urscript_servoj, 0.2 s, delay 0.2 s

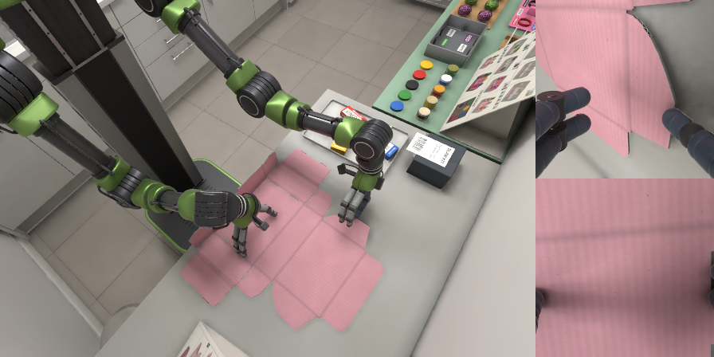R joints -15 18 102 35 -95 110, 579 -34 18, 22 -2 -98, 1 -100 2, 126, tips 0 -75 146, 12 74 147, -12 74 146. L joints 3 47 56 3 -90 -92, 768 156 52, 17 -68 -72, 14 74 -66, 56, tips 0 38 145, 12 -35 147, -12 -34 147. Torso joints 556. Base. Camera 850 -193 844, -38 33 -87, 76 64 -9
servoj([-0.2562, 0.3055, 1.7769, 0.6087, -1.6661, 1.9247]) # right
rq_move(0) # right
set_thumb([0.000, -0.075, 0.146]) # right
set_index([0.012, 0.074, 0.147]) # right
set_middle([-0.012, 0.074, 0.146]) # right
servoj([0.0514, 0.8220, 0.9704, 0.0566, -1.5775, -1.6104]) # left
rq_move(142) # left
set_thumb([0.000, 0.038, 0.145]) # left
set_index([0.012, -0.035, 0.147]) # left
set_middle([-0.012, -0.034, 0.147]) # left
set_torso([0.556])
set_base([0.000, 0.000, 0.0000])

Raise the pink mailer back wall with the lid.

servoj([-0.2521, 0.2906, 1.7429, 0.6177, -1.6390, 1.8915]) # right
rq_move(19) # right
set_thumb([0.000, -0.061, 0.150]) # right
set_middle([-0.012, 0.034, 0.153]) # right
servoj([0.0204, 0.8287, 0.9847, 0.0049, -1.6045, -1.5811]) # left
rq_move(176) # left
set_thumb([0.000, 0.025, 0.144]) # left
set_middle([-0.012, -0.035, 0.147]) # left
set_torso([0.554])
set_base([0.000, 0.000, -0.0003])
